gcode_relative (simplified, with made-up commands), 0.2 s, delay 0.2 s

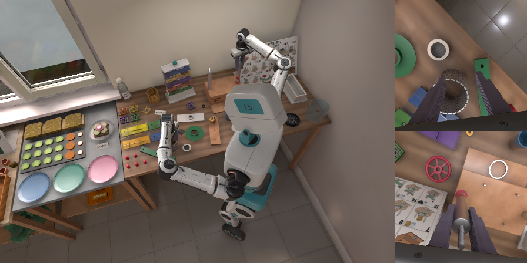R 352 -613 248, 0 0 -100, 63 78 0, 26. L 504 58 128, 0 0 -100, -10 100 0, 57. Base. Camera -25 606 1391, 29 -46 -84, -89 -46 -5

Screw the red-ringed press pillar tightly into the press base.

T1 G91 G1 X0.2 Y0.0 Z-1.8 A0.0 B0.0 C4.4 S18.6
